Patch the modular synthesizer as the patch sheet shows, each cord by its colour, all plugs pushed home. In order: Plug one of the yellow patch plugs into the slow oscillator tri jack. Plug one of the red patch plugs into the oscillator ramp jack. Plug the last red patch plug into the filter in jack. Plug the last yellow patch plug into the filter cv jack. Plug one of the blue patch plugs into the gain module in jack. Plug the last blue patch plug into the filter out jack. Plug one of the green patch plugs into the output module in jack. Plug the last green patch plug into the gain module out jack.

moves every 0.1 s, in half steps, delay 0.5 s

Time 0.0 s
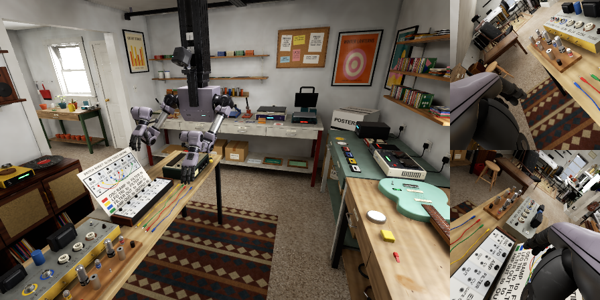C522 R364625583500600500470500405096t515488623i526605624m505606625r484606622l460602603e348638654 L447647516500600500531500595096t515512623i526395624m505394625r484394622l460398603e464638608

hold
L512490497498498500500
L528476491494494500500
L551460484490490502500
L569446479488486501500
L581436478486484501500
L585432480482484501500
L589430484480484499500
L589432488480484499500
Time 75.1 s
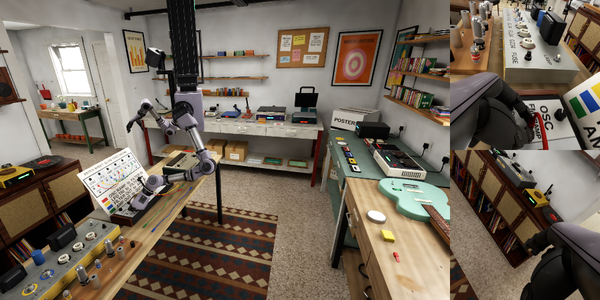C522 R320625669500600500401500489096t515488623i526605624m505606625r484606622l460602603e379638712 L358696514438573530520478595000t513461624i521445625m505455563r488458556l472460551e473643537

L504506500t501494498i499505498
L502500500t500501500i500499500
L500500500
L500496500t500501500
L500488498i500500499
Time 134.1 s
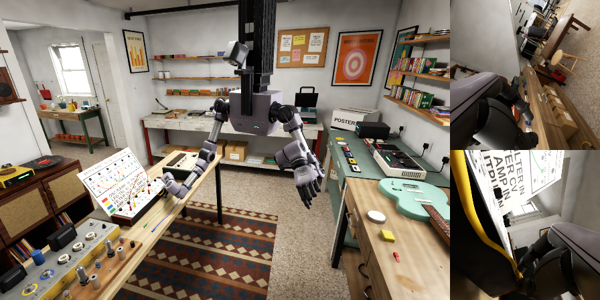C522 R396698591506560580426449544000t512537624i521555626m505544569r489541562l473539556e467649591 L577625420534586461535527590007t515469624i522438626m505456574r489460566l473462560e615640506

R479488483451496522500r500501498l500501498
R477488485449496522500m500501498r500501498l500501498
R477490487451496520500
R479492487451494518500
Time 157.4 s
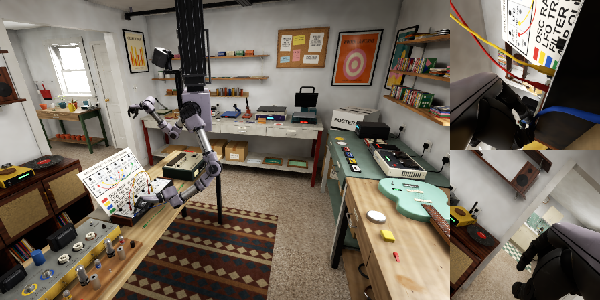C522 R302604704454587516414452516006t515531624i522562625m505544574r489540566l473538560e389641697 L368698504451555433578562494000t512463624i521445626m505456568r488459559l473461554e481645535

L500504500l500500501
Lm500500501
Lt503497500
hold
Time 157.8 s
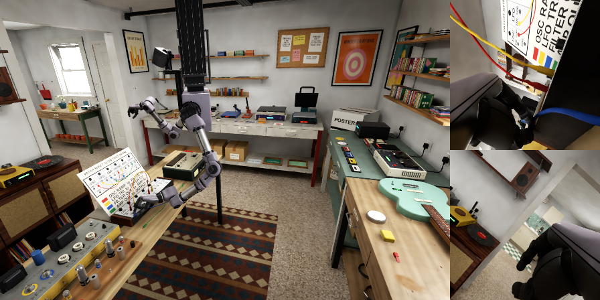C522 R302604704454587516414452516006t515531624i522562625m505544574r489540566l473538560e389641697 L368698504450555433578563494000t511463624i521445626m505456569r488459561l473461555e481645535

hold
hold
L508490498506498498500t504491497i499511496r500501501
L514474497516496499500t505484495i499518493m500500499r500500499l500500499
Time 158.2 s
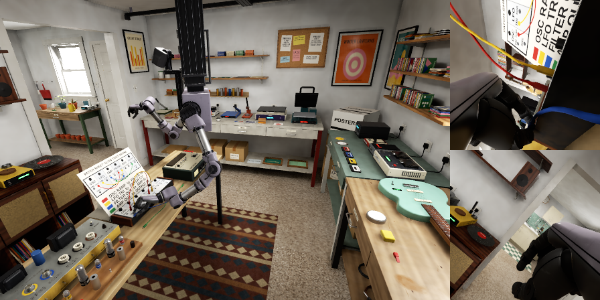C522 R302604704454587516414452516006t515531624i522562625m505544574r489540566l473538560e389641697 L368698504450555433578563494000t511463624i521445626m505456569r488459562l473461556e481645535

L516472497530492499500t504479492i498521490m500500497r500500497l500500498
L514476499544486500500t503486495i499514494
L512480503550484500500t505484494i499516493m500500497r500499497l500499498
L512482507552484500500t507482494i499517493m500500497r500499497l500499498
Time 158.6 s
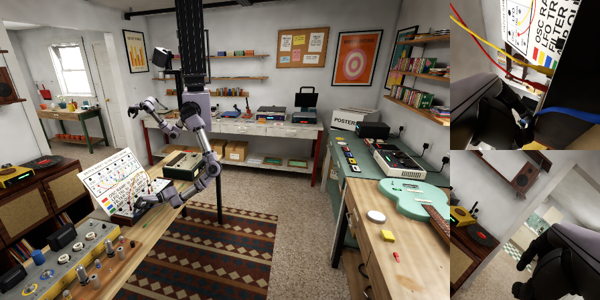C522 R302604704454587516414452516006t515531624i522562625m505544574r489540566l473538560e389641697 L368698504450555433578563494000t511463624i521445626m505456570r488459562l473461556e481645535

L510486508550484500500t507480493i498519491m500500497l500499498
L505486512550484500500t507478491i498522489m500500497r500499498l500499498
L505486514550484500500t508477491i498523488m500499498
L505490516550484500500
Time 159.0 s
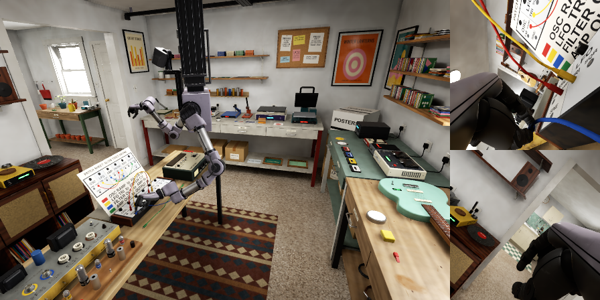C522 R302604704454587516414452516006t515531624i522562625m505544574r489540566l473538560e389641697 L371693504455570444578561513000t510462624i521447626m505456568r488459559l473461555e486642533

L503492518550484500500t510481493i498520490l500500499
L501492522550484500500t510483494i498518491
L501492524552486498500t511485495i499516493
L499494526552486498500t510487496i499514494
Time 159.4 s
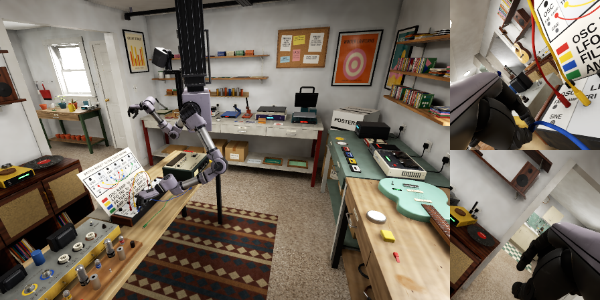C522 R302604704454587516414452516006t515531624i522562625m505544574r489540566l473538560e389641697 L373690507460587471575549545000t509461624i521447626m505456564r488458556l472460552e490641536

L497496526550484498500t510485495i499516493
L494496534552484498500t509487496i499515494
L490496550546488500500t508484494i499517492
L483500565538490500500t507482493i498520490
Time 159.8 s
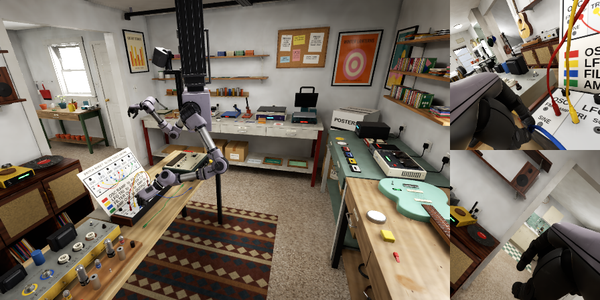C522 R302604704454587516414452516006t515531624i522562625m505544574r489540566l473538560e389641697 L374688512461592502568528568000t508460623i521448625m505455563r488457556l472460551e491640535

L477506569524494499500t506484494i498518491
L473510557t506489497i499511496
L476516543500500500500i499511496
L479518531
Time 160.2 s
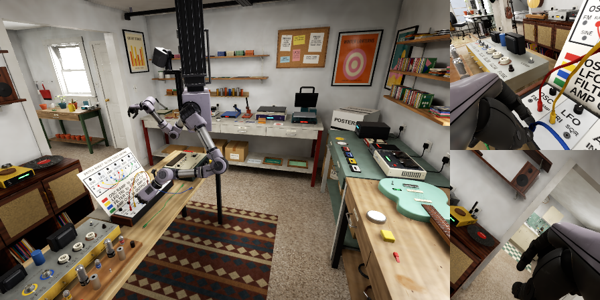C522 R302604704454587516414452516006t515531624i522562625m505544574r489540566l473538560e389641697 L374687520459585534559497581000t511462624i521446626m505455563r488457556l472460551e490638530

L487512515i499512495
hold
L500500498
hold
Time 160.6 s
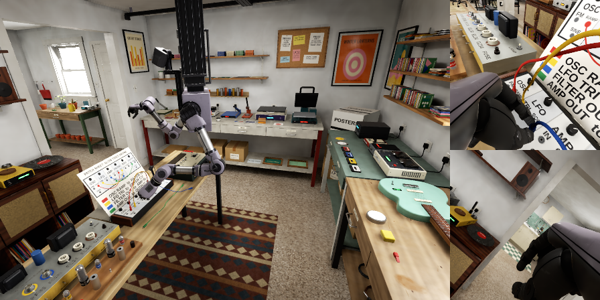C522 R302604704454587516414452516006t515531624i522562625m505544574r489540566l473538560e389641697 L369688534457577547555481581000t511462624i521447626m505455563r488457556l472460551e485647546

hold
L500502496504500498500
L500506492506498496500
L500506494504498498500
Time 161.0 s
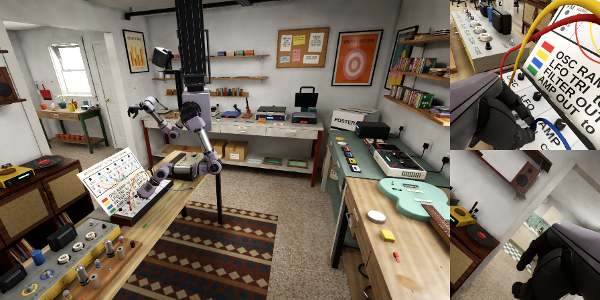C522 R302604704454587516414452516006t515531624i522562625m505544574r489540566l473538560e389641697 L366690539457577546555482581000t513463625i521446626m505455563r488457556l472460551e481651555

L500508500
L500510500t504488496
L500508500
L500504500
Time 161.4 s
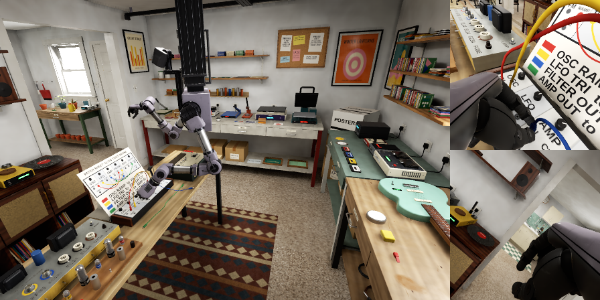C522 R302604704454587516414452516006t515531624i522562625m505544574r489540566l473538560e389641697 L366691538458577548555480581000t513463625i521446626m505455563r488457556l472460551e481651554

hold
Lt504486496i499512495
Lt504484495i499515494
Lt504481493i498518492
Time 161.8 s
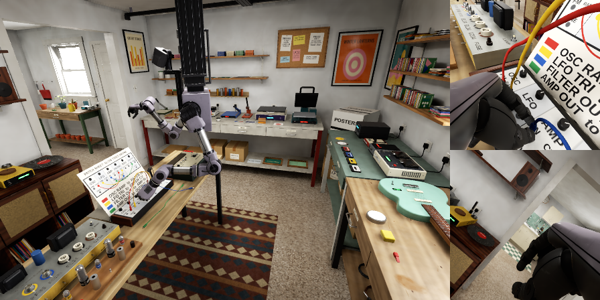C522 R302604704454587516414452516006t515531624i522562625m505544574r489540566l473538560e389641697 L366693538457577548554479581000t513463625i521446626m505455563r488457556l472460551e480651552

L500504500t505479492i498520490
L500508500t506477491i498522489
L502512502t507477490i498523488
L502514502t507477491i498522489
